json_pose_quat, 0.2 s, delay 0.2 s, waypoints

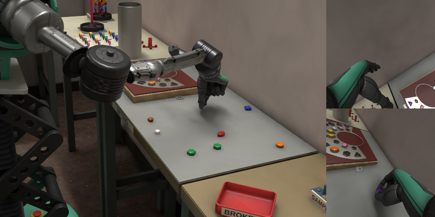R 560 -241 26, -6 11 -99, 76 65 2, 5, tips 15 33 125, 16 62 125, 7 44 69, -10 41 61, -21 40 55. L 587 119 371, 0 0 -100, -100 0 0, 96, tips 15 12 123, 21 -106 124, 4 -106 125, -13 -107 122, -28 -104 102. Base. Camera -35 -1288 563, 37 83 -42, 92 -39 3
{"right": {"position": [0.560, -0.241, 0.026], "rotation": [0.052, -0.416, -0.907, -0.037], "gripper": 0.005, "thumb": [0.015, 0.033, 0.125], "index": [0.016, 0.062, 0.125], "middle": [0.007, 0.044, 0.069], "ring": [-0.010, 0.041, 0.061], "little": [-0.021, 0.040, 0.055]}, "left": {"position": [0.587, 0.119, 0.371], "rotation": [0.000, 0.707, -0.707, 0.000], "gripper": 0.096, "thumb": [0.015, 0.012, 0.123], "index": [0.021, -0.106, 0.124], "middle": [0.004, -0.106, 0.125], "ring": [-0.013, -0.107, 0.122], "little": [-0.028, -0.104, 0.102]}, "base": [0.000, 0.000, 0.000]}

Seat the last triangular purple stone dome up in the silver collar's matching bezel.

{"right": {"position": [0.562, -0.244, 0.027], "rotation": [0.175, -0.411, -0.890, -0.094], "gripper": 0.000, "thumb": [0.015, 0.038, 0.123], "index": [0.016, 0.057, 0.124], "ring": [-0.010, 0.041, 0.060]}, "left": {"position": [0.587, 0.119, 0.370]}, "base": [0.000, -0.001, 0.000]}
